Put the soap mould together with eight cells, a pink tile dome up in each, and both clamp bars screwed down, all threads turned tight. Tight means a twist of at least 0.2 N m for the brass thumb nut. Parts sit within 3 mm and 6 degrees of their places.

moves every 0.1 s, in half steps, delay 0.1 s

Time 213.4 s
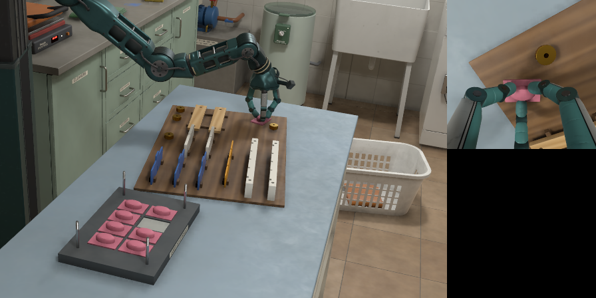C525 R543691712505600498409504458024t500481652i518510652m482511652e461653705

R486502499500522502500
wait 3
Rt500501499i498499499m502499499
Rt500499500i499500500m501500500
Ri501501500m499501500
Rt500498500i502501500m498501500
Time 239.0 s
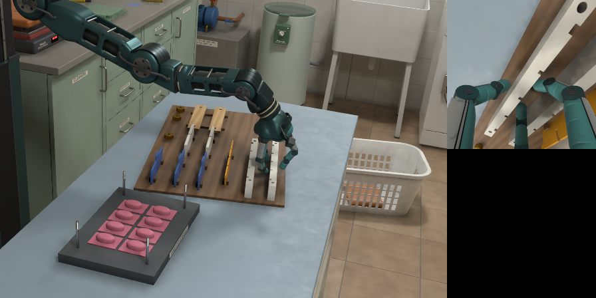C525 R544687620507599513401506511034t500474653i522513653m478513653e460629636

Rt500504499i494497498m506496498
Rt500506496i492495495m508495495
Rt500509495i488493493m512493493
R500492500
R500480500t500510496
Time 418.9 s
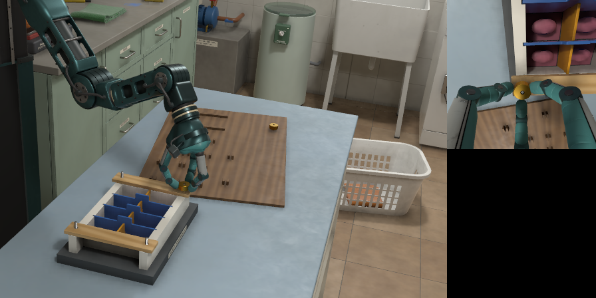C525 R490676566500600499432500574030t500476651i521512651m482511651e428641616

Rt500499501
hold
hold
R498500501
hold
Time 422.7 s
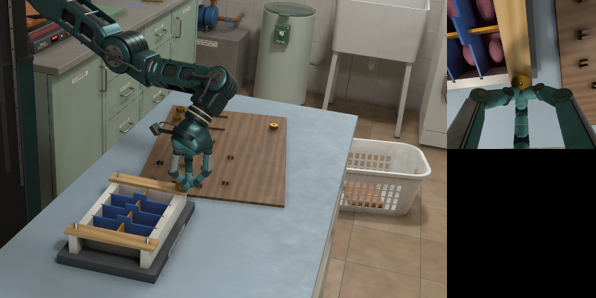C525 R492676565501600498580500560000t500491648i509505647m502499645e448612611

Rt500493504i507504506m489506507
Rt500496504i504502505
Rt500490504i506504505m482510507
R484502509t500483503i510506502m481511504
Rt500478503i512507501m485509501
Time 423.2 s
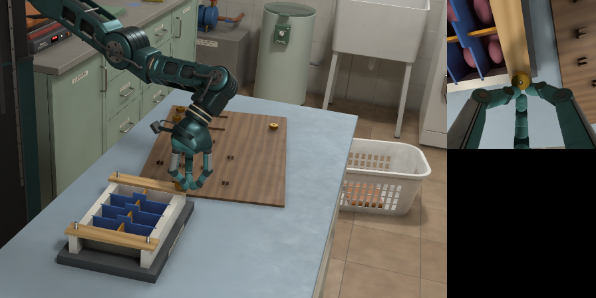C525 R492676565501600498580500560013t500489650i516509653m487508652e448611611

R484502509t500475503i509505500
Rt500475504i503502500
Rt500475505
R476502500t500476505
Rt500476506
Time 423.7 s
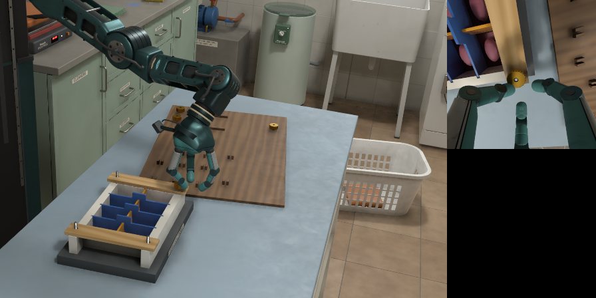C525 R493675567501600498580500561033t500480648i523513653m477513652e449611611

Rt500475506
Rt500488504
Rt500510500
R504502502t500516498
Rt500514498
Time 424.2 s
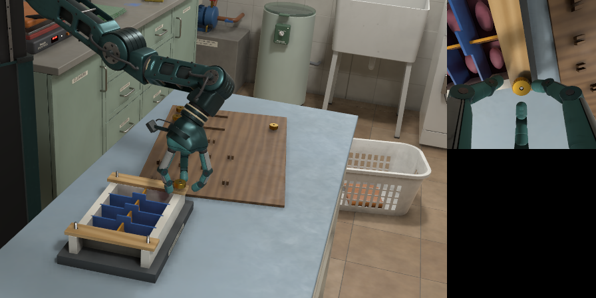C525 R490676566500600499580501559041t500466654i523513653m477513652e447613611

R503500500500494500500
R498500501502470499500
R496500501500442500500
R496500501500426500500
R498500501500422500500
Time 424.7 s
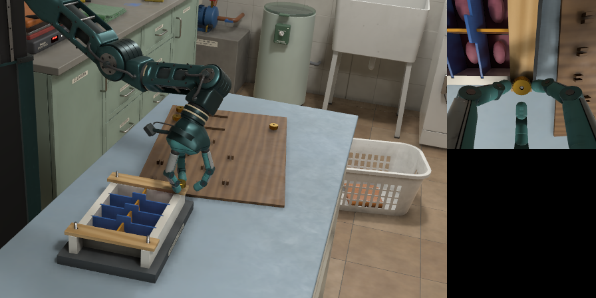C525 R490676566500600500555500583037t500473653i523513653m477513652e443624614

R498502501500422500500
R497502500500422500500
R495502496500424500500
R495502496500424500500i498499499
R496502498500424500500i497498499
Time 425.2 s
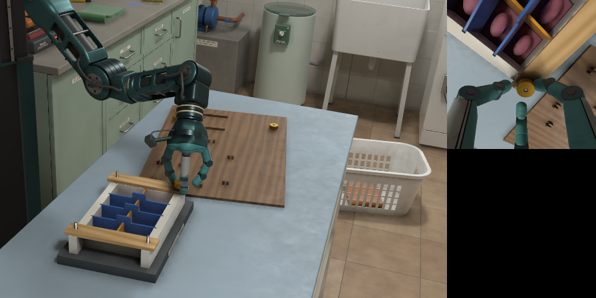C525 R489676567499600500490500599039t500473653i525515653m477513652e434637618

R499502498500422500500i496498499
R499502498502422499500i496498499
R499502498502428499500i496498499
R500502497500454497500i496497499
hold
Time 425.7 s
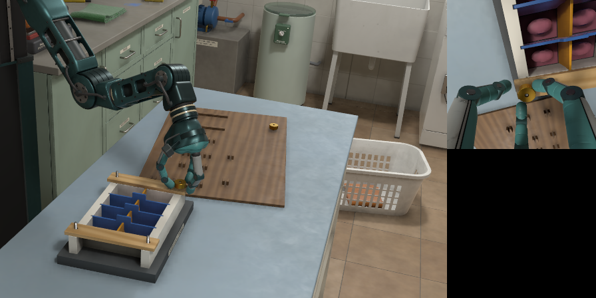C525 R488676567500600500435500576037t500473653i523514653m477513652e427642616

R501502502500496500500i496498499
R501502502
hold
Rt500504500i498499499m502499500
Rt500506500i499500500m504498500
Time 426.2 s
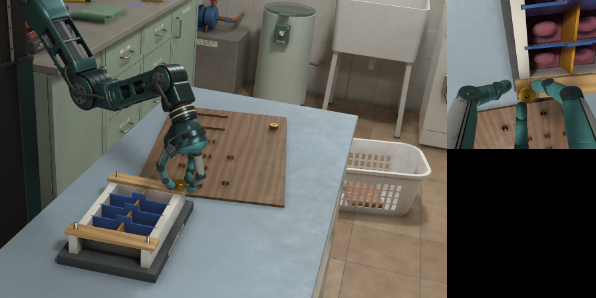C525 R488676567500600499433500575036t500473653i523513653m477513652e427642616

Rt500506500
Rt500506500m504498500
Rt500506500m504498500
Rt500506500i499500500m504498500
Rt500506500m504498500
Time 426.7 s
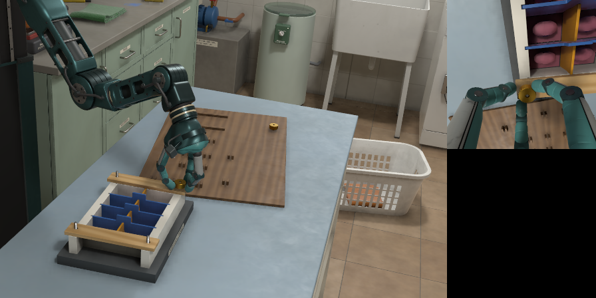C525 R488676567500600500433500575027t500483653i523513653m482510652e427642616

Rt500506500m500500499
Rt500506500m500500499
Rt500502499i498499499m502499499
R500502500t500510494i485492494m514492494
Rt500519488i474485486m524486486
R500500500500504500500t500522486i471483483m525486483
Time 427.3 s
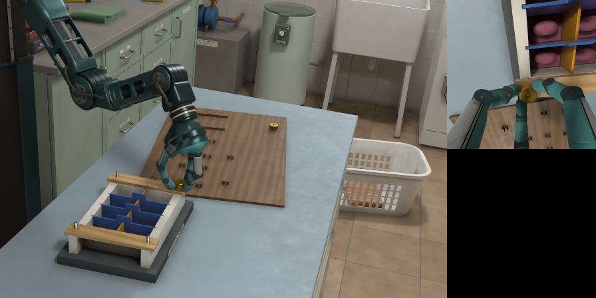C525 R489676567500600500433500575019t500489652i523513652m486508651e427642616

R498500501500524500500t500518489i473485485m522487486
R498500501502548499500t500518488i472484483m523487484
R498500504502560499500t500520487i469482480m526486481
R499500506500562500500m528485479
R500500510500564500500t500518489m529484479
